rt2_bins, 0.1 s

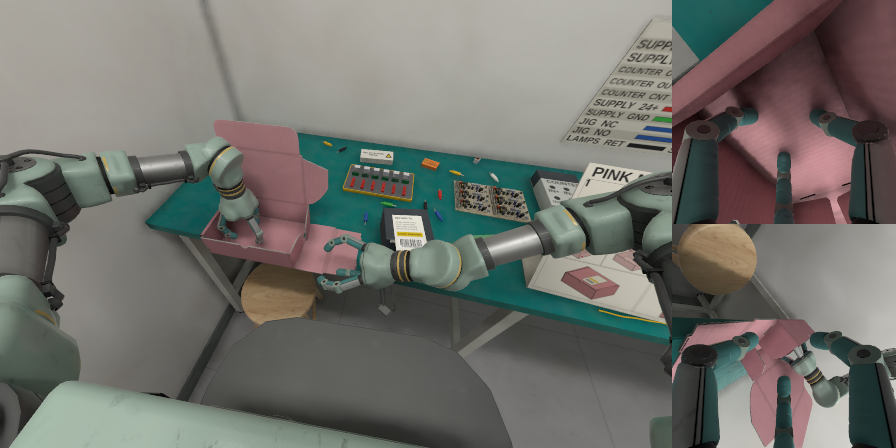R 394 66 875, 15 87 -47, -22 50 84, 66, tips 0 -41 147, 36 21 147, -35 20 147. L 506 319 817, -1 0 -100, 100 -8 -1, 66, tips 0 41 146, 36 -20 146, -35 -20 146. Base. Head 9 49. Camera 99 12 1374, 64 10 -76, 15 -99 0

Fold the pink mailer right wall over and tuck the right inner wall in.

0 116 122 117 139 144 113 136 128 128 128 128 128 128 128 128 128 128 128 128 128 128 128 128 128 128 128 128 128 128 127 128 128 128 128 128 128 128
